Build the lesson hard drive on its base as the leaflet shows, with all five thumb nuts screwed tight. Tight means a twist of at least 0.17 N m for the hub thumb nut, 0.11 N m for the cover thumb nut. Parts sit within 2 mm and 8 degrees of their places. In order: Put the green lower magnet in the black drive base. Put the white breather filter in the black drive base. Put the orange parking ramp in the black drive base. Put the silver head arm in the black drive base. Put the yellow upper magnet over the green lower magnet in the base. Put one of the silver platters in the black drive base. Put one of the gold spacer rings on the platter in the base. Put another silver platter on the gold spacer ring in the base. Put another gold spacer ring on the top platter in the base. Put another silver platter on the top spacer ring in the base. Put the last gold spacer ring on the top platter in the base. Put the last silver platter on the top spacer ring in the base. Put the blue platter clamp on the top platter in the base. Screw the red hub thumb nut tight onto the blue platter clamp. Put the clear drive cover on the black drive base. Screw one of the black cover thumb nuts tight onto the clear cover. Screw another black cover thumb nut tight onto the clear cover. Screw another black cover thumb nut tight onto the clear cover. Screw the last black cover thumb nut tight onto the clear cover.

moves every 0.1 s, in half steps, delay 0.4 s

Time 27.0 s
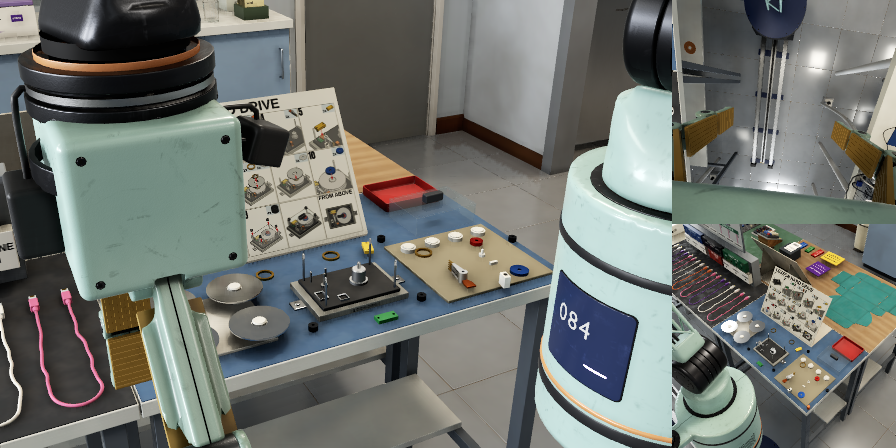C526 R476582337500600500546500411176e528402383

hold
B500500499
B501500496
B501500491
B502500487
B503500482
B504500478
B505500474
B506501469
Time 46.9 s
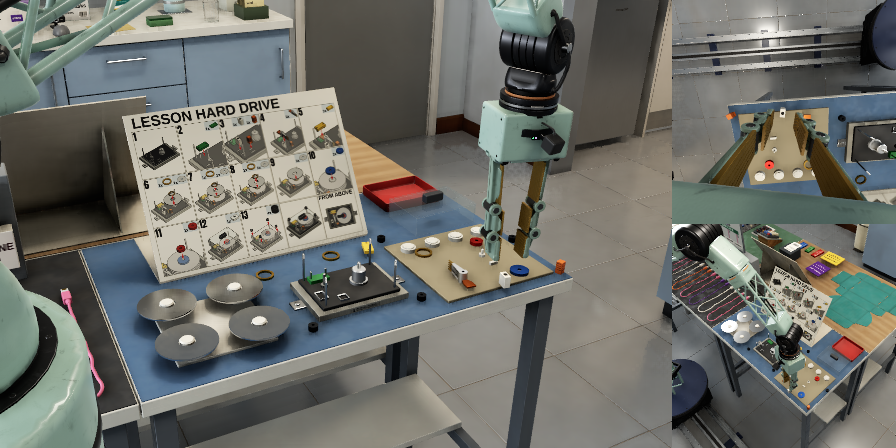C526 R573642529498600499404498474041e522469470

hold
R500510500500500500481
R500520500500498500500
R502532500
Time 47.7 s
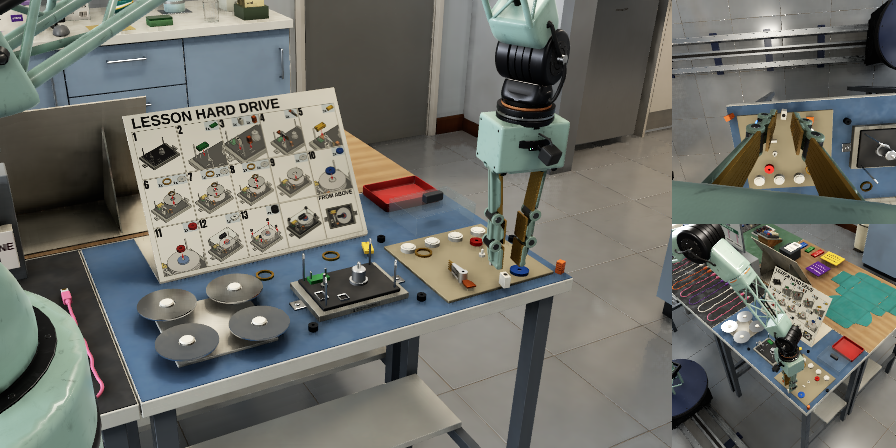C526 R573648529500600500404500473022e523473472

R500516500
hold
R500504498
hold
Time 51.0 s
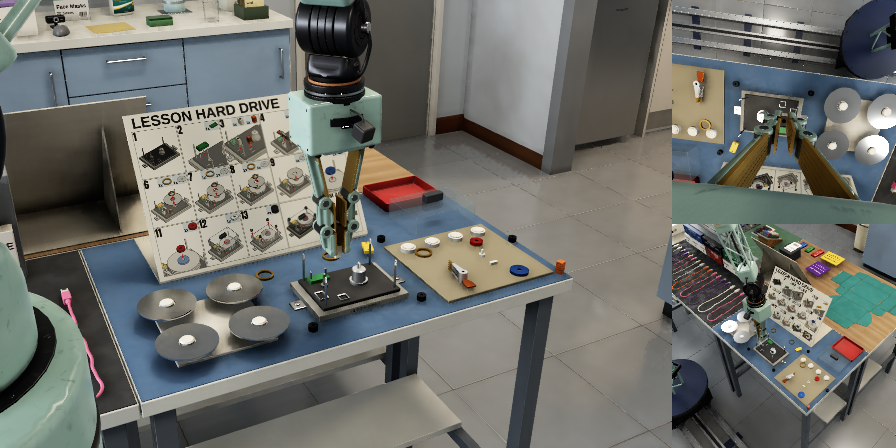C526 R496633513501600500411501454010e479437477

R500558500
R500538502
R500516500
hold
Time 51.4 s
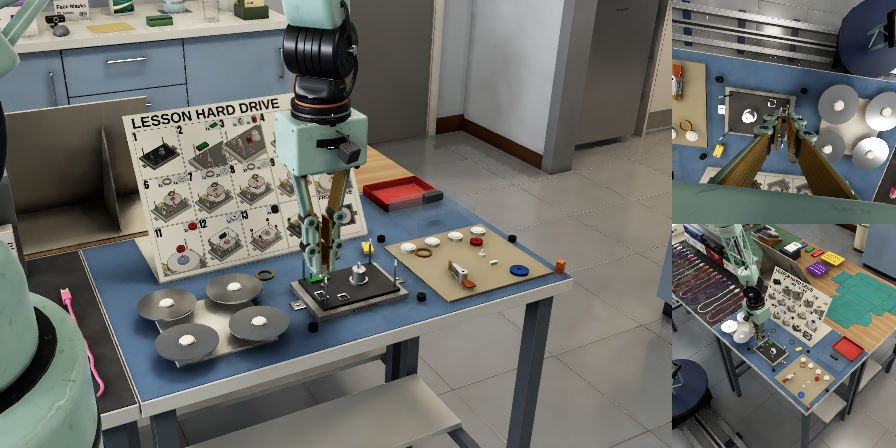C526 R494644512499600499411499454010e481446483

hold
hold
hold
hold
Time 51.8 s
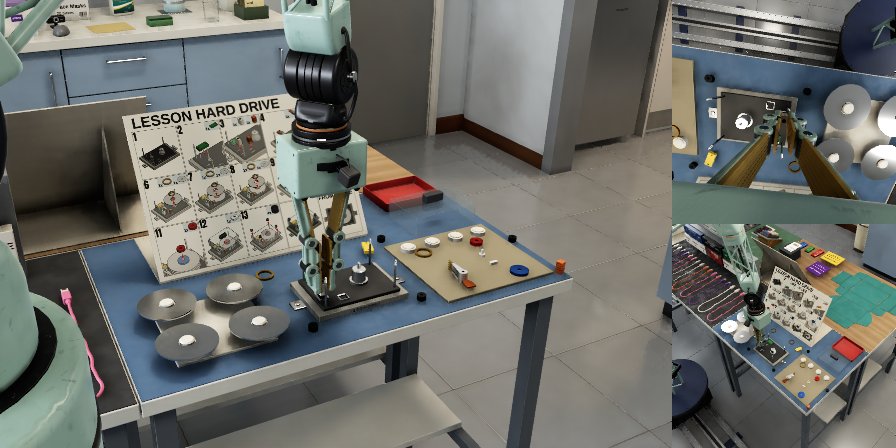C526 R494650512500600500411500454010e482451485

hold
R500504500
R500510500
R500512500
R500510500
R500506498
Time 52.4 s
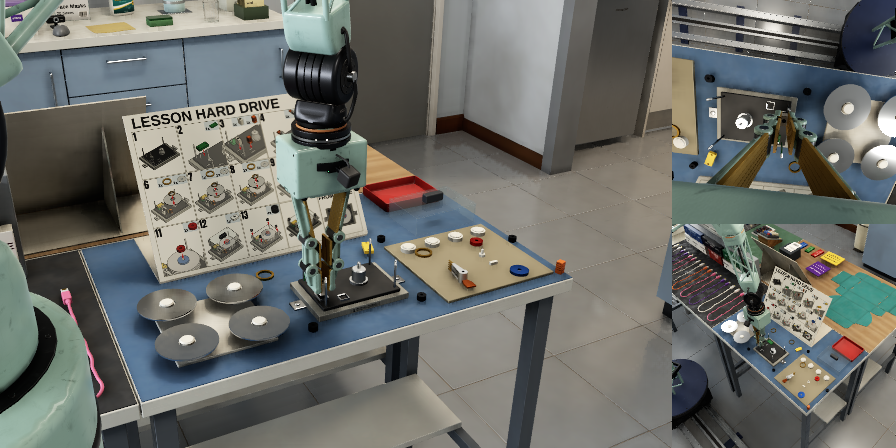C526 R494649512500600500411500454010e482451485

R500502500
hold
hold
R500502500500500500514
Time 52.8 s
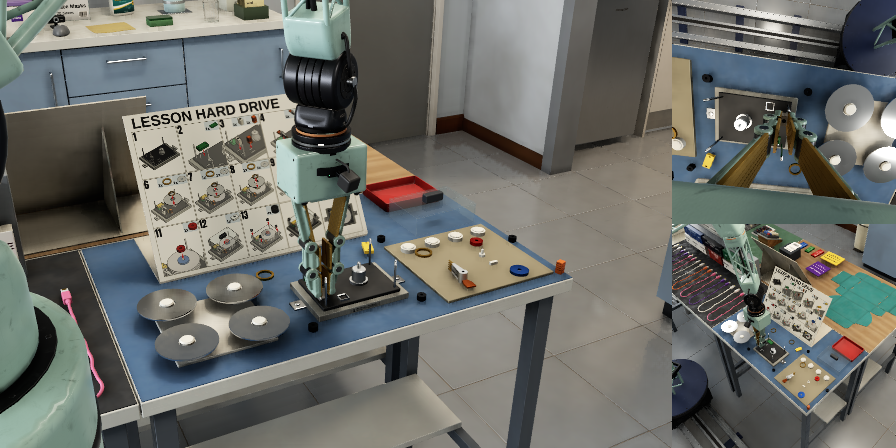C526 R494652512500600500411500454010e482452486

R500502500500500500507
hold
hold
R500490500
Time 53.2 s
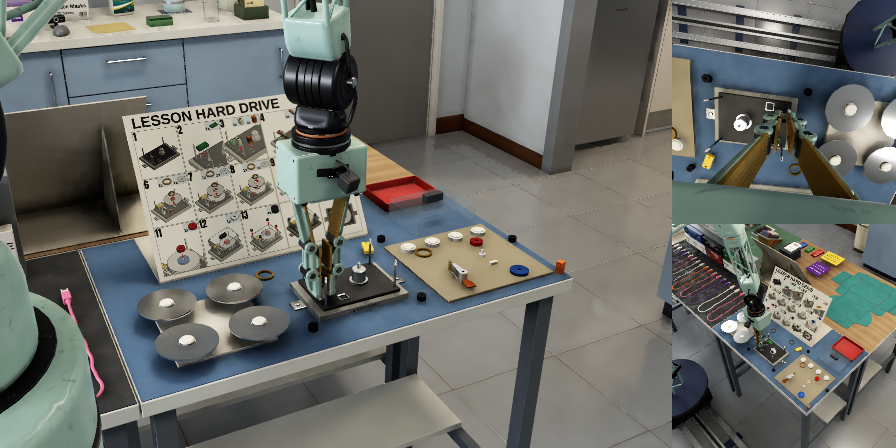C526 R494652512500600500411500454010e482452486

R500474500
R500452500
R500434500
R502432502
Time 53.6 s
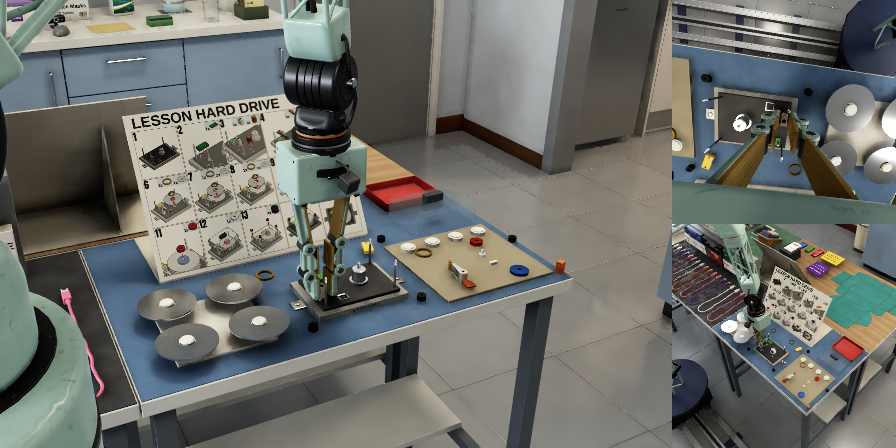C526 R494652512500600500411500454018e482452486

R506446500500502500500
R526468506500508500500
R556482514498518502500
R584490522498528502500
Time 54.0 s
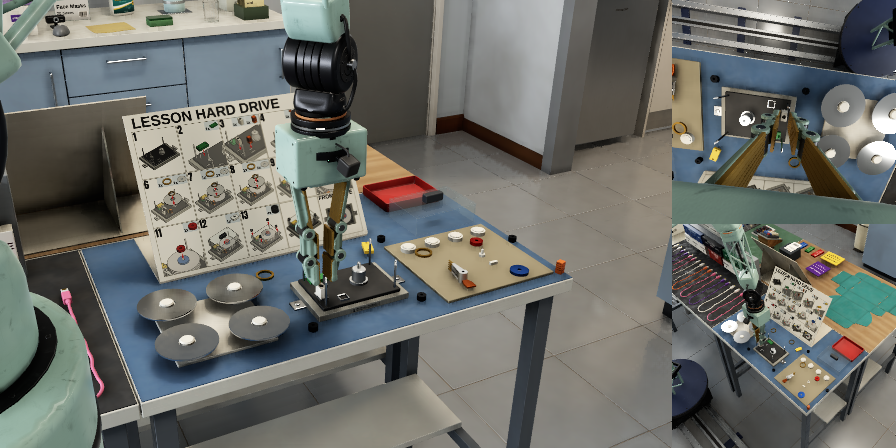C526 R494641512500600500411500454018e479442480

R602496528500534500500
R608498530500536500500
R610500530500536498500
R612502530500538498500
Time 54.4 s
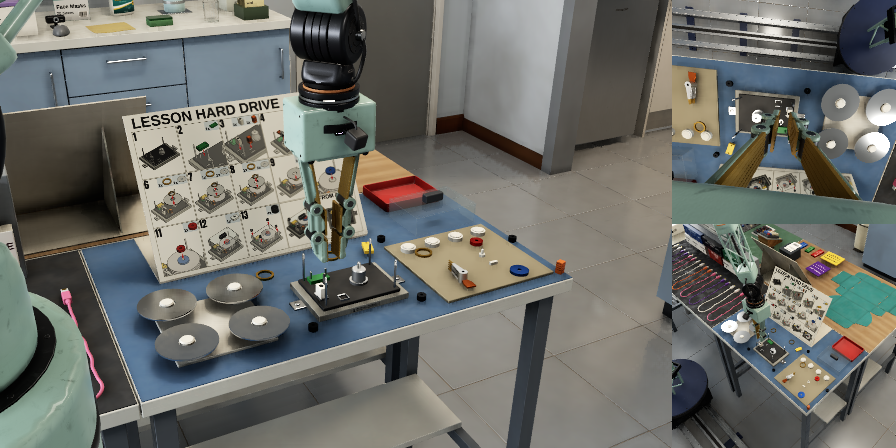C526 R501634514500600500408500462018e484440476

R610502530502538496500
R610500530502536496500
R610502530502536496500
R612502532502536496500
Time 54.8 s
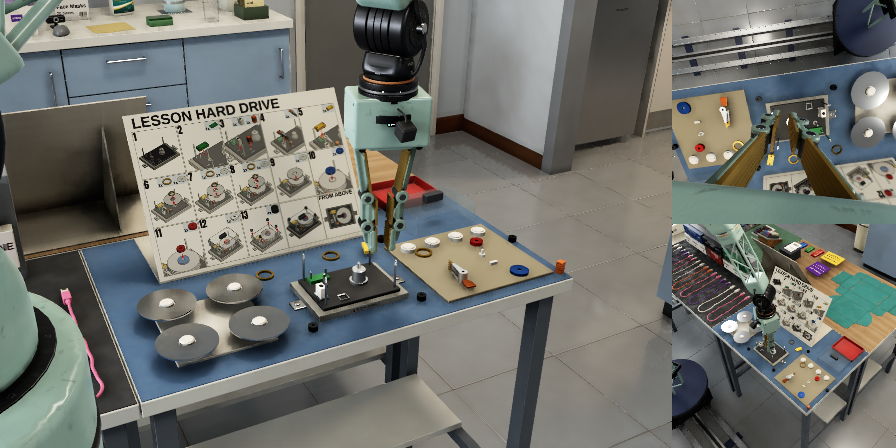C526 R521634520499600499401499484018e494444474

R612502530502538496500
R612502532502538496500
R610502530502536496500
R610506530502536496500
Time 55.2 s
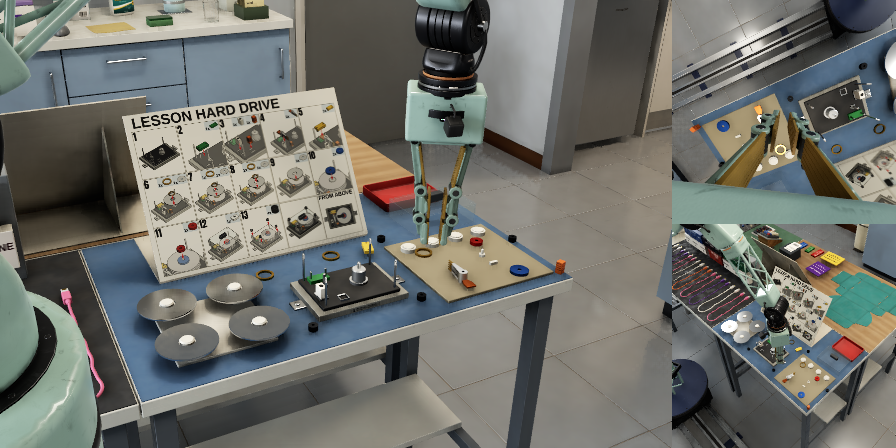C526 R546634527498600499401498514018e508455472

R610508530502536494500
R610516530502536494500
R608522530502536496500
R598532528502532496500
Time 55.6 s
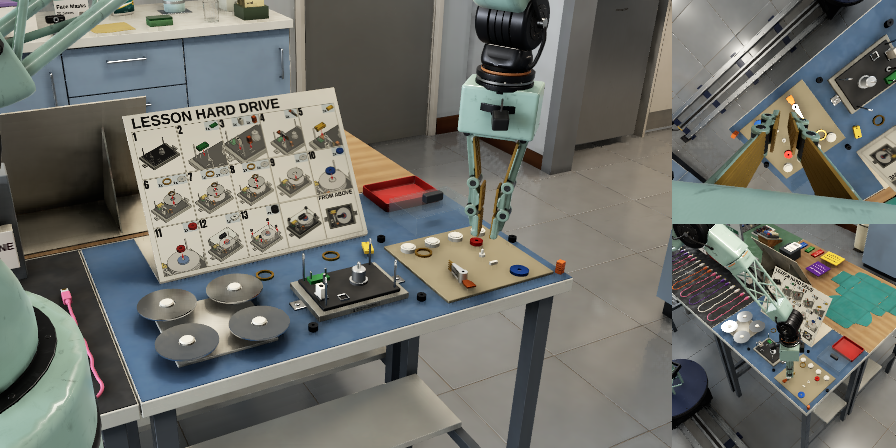C526 R569634534498600499408498540018e519466471

R580542524504526494500
R552542516504518494500
R526536510
R510524504
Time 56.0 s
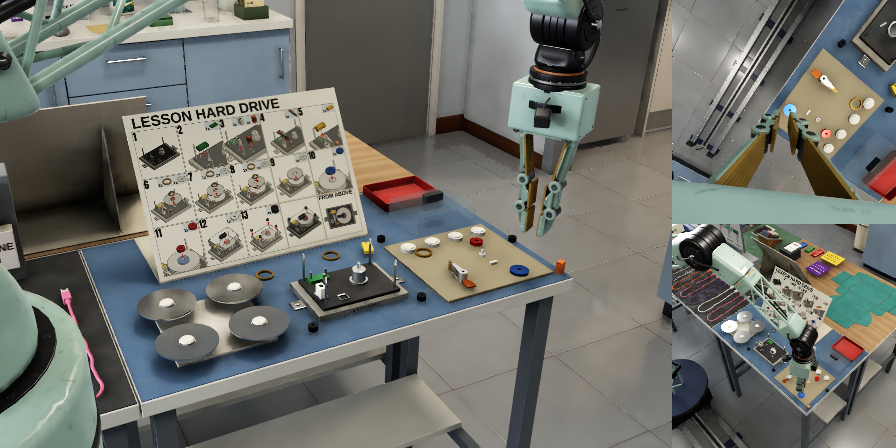C526 R591637540498600498422499562018e530485472

R502512502502500496500
hold
hold
hold
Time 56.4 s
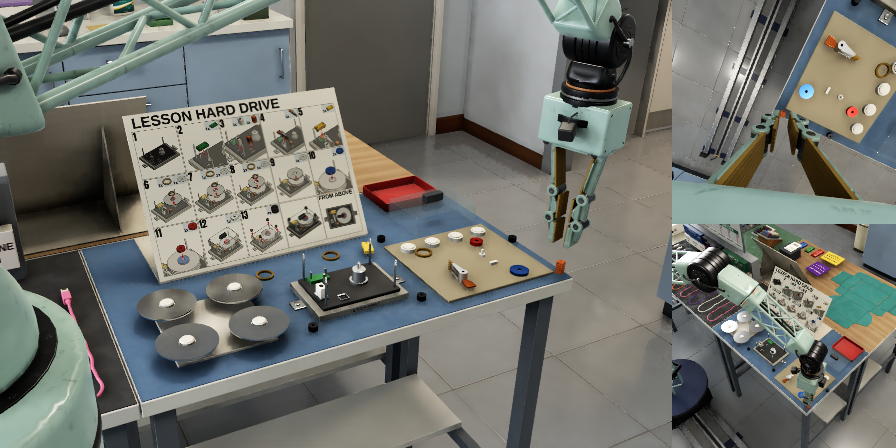C526 R601644543498600499429499570018e534496473

hold
R500512500500502498504
R500522500
R500532500500504500500
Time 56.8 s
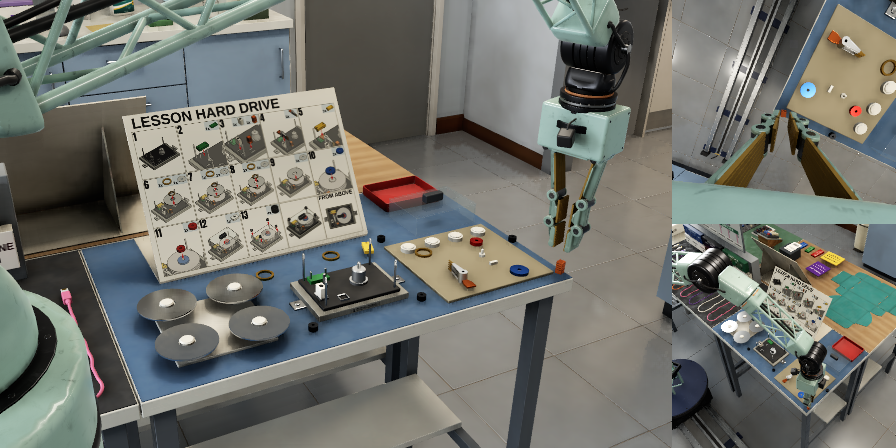C526 R601645543499600500429500570018e533495473

R502534500
R502532500
R500530500
R500522500
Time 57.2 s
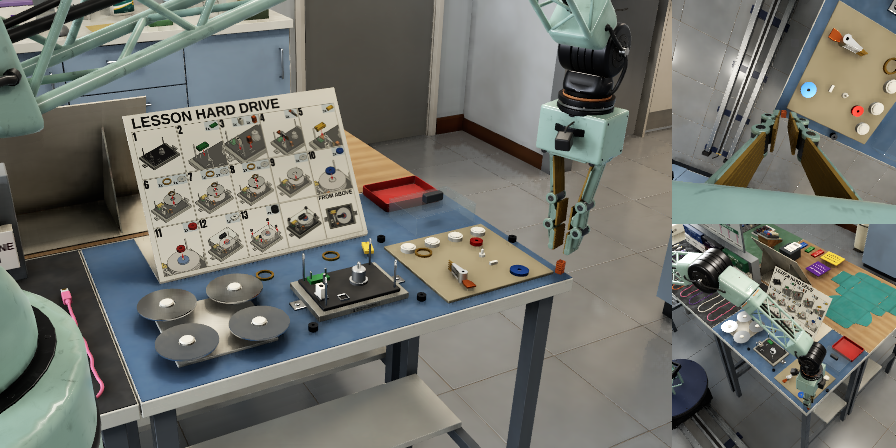C526 R601648544500600500430500571022e534498473

R500518500
hold
hold
R500500500
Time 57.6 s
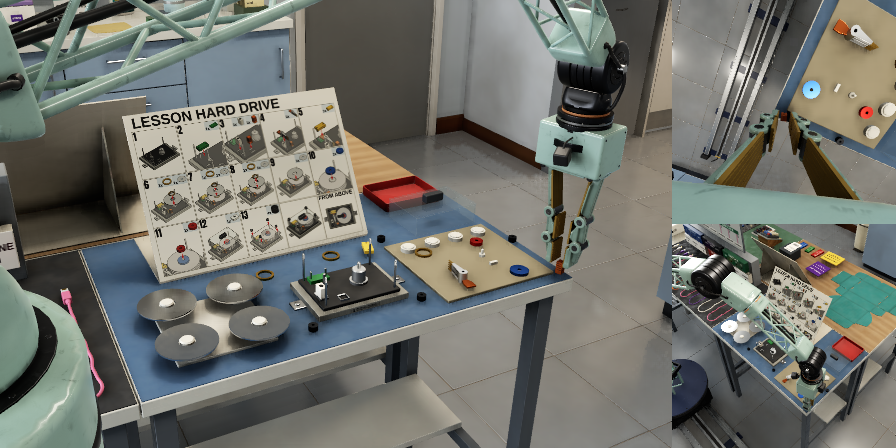C526 R601654544500600499431500572022e534502474

hold
hold
hold
R500500500500500500478
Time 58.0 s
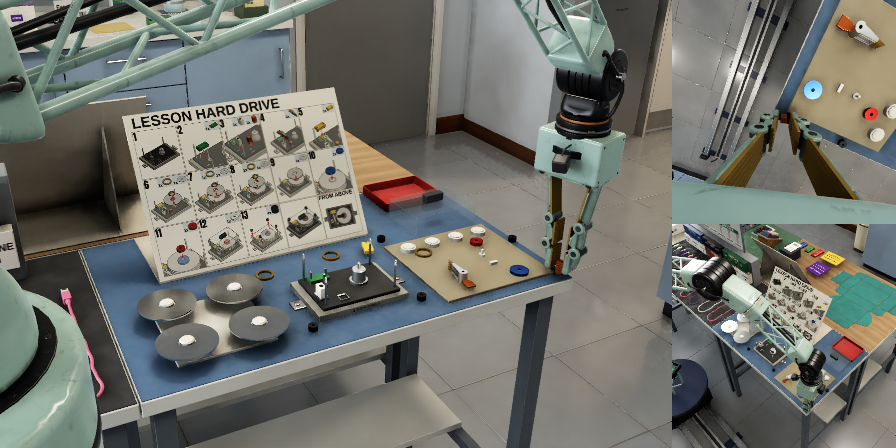C526 R601656544500600500431500572022e535503474

hold
hold
hold
hold
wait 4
